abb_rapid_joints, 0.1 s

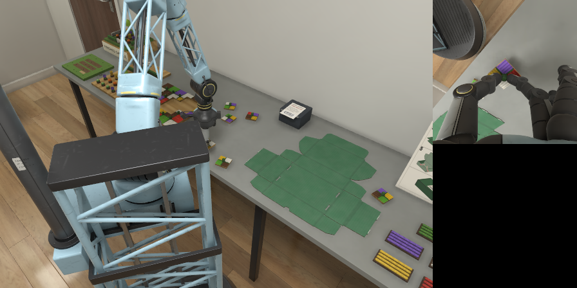R joints 16 40 -18 129 43 17 -57, 472 -260 69, 0 0 -100, 97 -25 0, 9, tips 0 -19 176, 30 111 168, 0 14 178, -30 111 168. Torso joints 578. Base. Camera -589 -61 999, 73 -17 -66, -24 -97 -2
MoveAbsJ [16.5,39.6,-18.1,129.0,42.7,17.2,-57.4], vmax, fine, tool0;
g_MoveTo 8.9;
Set_thumb [0.0,-18.7,175.8];
Set_index [30.3,111.2,167.6];
Set_middle [0.0,13.5,178.1];
Set_ring [-30.3,111.3,167.6];
Set_torso [577.9];
Set_base [0.0,0.0,0.0];

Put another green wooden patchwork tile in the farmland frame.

MoveAbsJ [10.7,41.1,-20.5,123.3,37.8,22.2,-59.5], vmax, fine, tool0;
g_MoveTo 0.0;
Set_thumb [0.0,-10.8,172.9];
Set_index [30.3,103.0,172.6];
Set_middle [0.0,1.7,173.5];
Set_ring [-30.3,103.1,172.6];
